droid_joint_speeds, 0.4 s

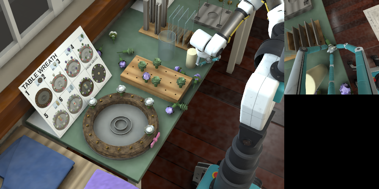R joints 84 65 -125 134 49 -94 -53, 368 -403 807, 1 -51 -86, -67 63 -38, 37, tips 0 -23 200, 23 13 200, -22 13 200. Torso joints 378. Base. Camera -75 914 2229, 33 -52 -78, -85 -53 -1

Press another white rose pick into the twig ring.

[0.00, 0.00, 0.00, 0.00, 0.00, 0.00, 0.00, 0.90, 0.000, 0.035, -0.013, -0.051, -0.031, -0.019, 0.053, -0.029, -0.020, 0.000, 0.000, 0.000, 0.000]
